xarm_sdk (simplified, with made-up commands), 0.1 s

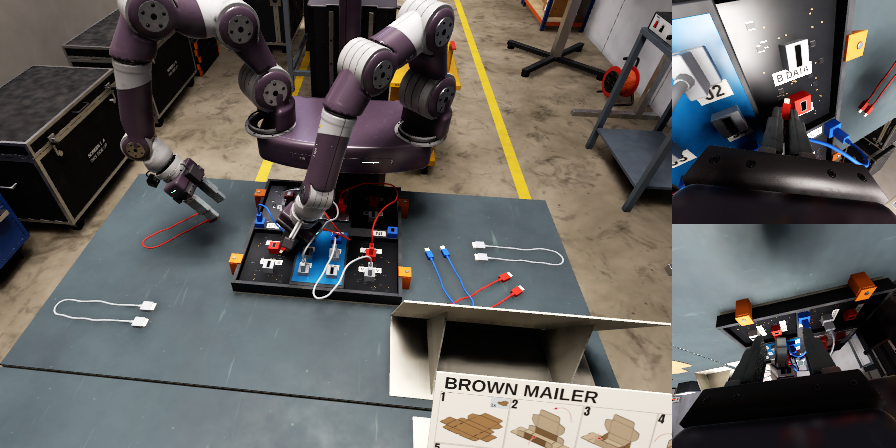R 233 -308 150, -5 58 -81, -100 -1 5, 52. L 257 -128 60, -17 -39 -91, -37 -83 42, 10. Base. Camera 987 64 837, -72 -7 -69, -9 100 0
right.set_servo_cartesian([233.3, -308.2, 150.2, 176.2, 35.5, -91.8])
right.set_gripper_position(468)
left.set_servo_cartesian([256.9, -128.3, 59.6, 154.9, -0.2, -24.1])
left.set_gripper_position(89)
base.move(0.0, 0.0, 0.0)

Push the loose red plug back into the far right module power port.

right.set_servo_cartesian([233.5, -308.1, 150.3, 176.2, 35.5, -91.8])
left.set_servo_cartesian([257.0, -129.2, 74.8, 155.2, 0.6, -23.8])
left.set_gripper_position(0)
base.move(0.0, -0.1, 0.0)
